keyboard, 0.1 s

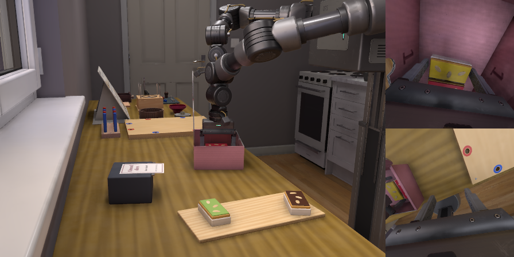R 100 260 1486, 0 100 0, -1 0 100, 70. L 90 390 1250, 0 100 0, -100 0 0, 97. Camera 1206, 0 23 97, 100 0 0

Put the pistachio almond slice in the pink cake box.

L> d1 r22
